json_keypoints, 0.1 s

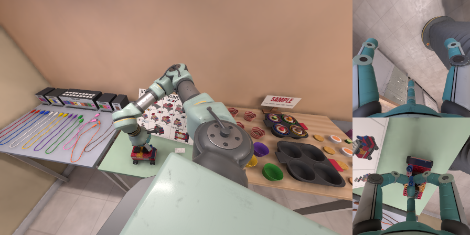R 362 -301 120, -7 -20 -98, -13 97 -19, 13, tips 0 -15 132, 12 7 133, -13 7 132. L 268 408 380, 0 0 -100, 26 -97 0, 142, tips 0 82 147, 71 -41 147, -71 -41 147. Base. Head -62 45. Camera 62 -71 675, 33 -62 -71, -88 -47 0
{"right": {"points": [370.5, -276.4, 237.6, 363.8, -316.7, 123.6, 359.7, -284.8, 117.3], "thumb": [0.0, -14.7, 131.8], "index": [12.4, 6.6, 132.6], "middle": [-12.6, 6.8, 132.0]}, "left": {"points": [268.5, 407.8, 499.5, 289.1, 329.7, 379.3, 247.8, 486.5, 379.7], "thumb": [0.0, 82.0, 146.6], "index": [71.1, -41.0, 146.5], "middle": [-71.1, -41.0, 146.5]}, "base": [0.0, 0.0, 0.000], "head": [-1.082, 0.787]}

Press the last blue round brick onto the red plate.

{"right": {"points": [338.9, -251.5, 232.4, 334.8, -287.0, 117.5, 332.4, -267.6, 113.3], "thumb": [0.0, -13.1, 131.0], "index": [9.9, 5.1, 130.9], "middle": [-10.8, 6.1, 131.1]}, "left": {"points": [269.0, 408.2, 499.1, 289.5, 330.1, 379.0, 248.2, 486.8, 379.3]}, "base": [-0.1, 0.0, 0.000]}
